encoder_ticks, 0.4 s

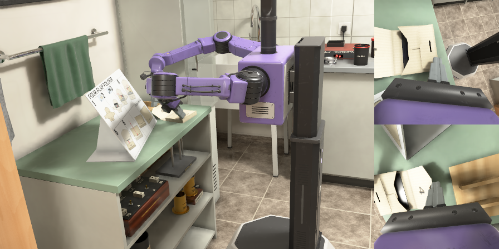R joints 107 17 60 63 108 75 -70, 631 -64 52, 5 31 -95, 99 -13 1, 0. L joints 102 36 69 100 117 65 -88, 447 11 38, -25 -57 -79, -91 41 -1, 0. Torso joints 651. Base. Camera -295 1541 626, 40 -85 -35, -91 -40 -8
3262,2247,2734,2761,3281,2906,1250,0,3206,2462,2829,3184,3374,2787,1050,0,651,0,0,2048

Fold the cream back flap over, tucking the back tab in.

3323,2294,2739,2879,3273,2907,1312,0,3201,2458,2825,3180,3371,2782,1051,0,650,0,0,2048
